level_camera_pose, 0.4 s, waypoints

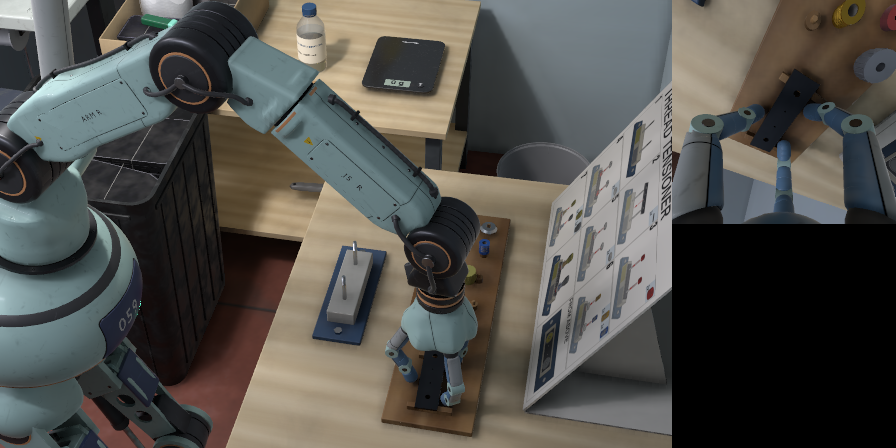R 87 1154 967, 0 100 -1, 98 0 -19, 52, tips 0 -34 146, 30 17 147, -29 17 146. Base. Camera 1182, -3 67 74, 100 4 0
R522788492500600499598500481052t500500500i500500500m500500500 B500500500

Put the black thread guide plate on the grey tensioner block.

R522790492500600499598500481047t500505500i495497500m505497500
